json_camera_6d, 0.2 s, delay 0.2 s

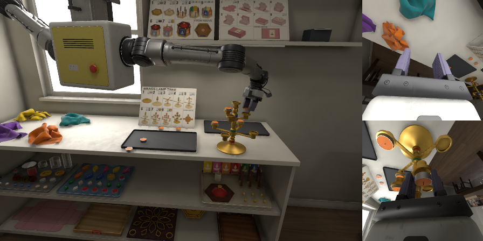R 371 -71 1122, -25 94 23, 43 32 -84, 37. L -739 -320 1380, -1 94 35, 95 -10 30, 52. Base. Camera 570, 1 -94 -35
{"right": {"position": [0.371, -0.071, 1.122], "rotation": [0.868, 0.109, 0.485, 0.432, 0.317, -0.844], "gripper": 0.037}, "left": {"position": [-0.739, -0.320, 1.380], "rotation": [-0.314, -0.337, 0.888, 0.949, -0.097, 0.299], "gripper": 0.052}, "base": [0.000, 0.000, 0.000]}

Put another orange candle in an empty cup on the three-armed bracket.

{"right": {"position": [0.370, -0.059, 1.127], "rotation": [0.868, 0.110, 0.485, 0.432, 0.317, -0.844], "gripper": 0.033}, "left": {"position": [-0.739, -0.320, 1.380], "rotation": [-0.314, -0.337, 0.888, 0.949, -0.097, 0.299], "gripper": 0.052}, "base": [0.000, 0.000, 0.000]}
